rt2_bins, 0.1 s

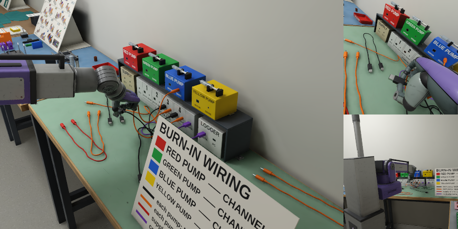R 624 266 907, -14 15 -98, 71 71 1, 0, tips 17 35 104, 19 60 105, 7 32 69, -8 28 63, -17 31 56. Base. Camera 596 -807 1530, 16 84 -51, 98 -20 -1

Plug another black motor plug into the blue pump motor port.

0 131 129 130 129 127 114 254 128 128 128 128 128 128 128 128 128 128 128 128 128 128 128 128 128 128
